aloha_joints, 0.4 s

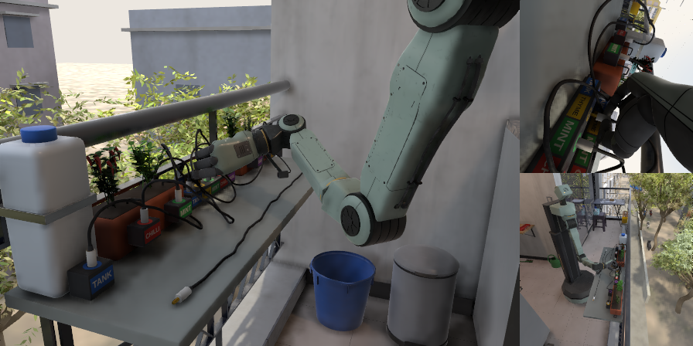R joints 21 15 99 71 -88 -137, 671 18 74, 87 31 -39, -32 95 5, 0, tips 22 42 129, 25 67 131, 8 54 76, -13 52 67. Torso joints 536. Base. Camera -155 613 371, 68 -68 -28, -70 -71 0
[0.368, 0.265, 1.732, 1.239, -1.528, -2.395, 0.00, 0.022, 0.042, 0.129, 0.025, 0.067, 0.131, 0.008, 0.054, 0.076, -0.013, 0.052, 0.067, 0.536, 0.000, 0.000, 0.000]

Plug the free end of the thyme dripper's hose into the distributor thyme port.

[0.367, 0.262, 1.714, 1.239, -1.521, -2.415, 0.00, 0.024, 0.052, 0.124, 0.027, 0.057, 0.126, 0.008, 0.054, 0.076, -0.014, 0.052, 0.067, 0.536, 0.000, 0.000, 0.000]
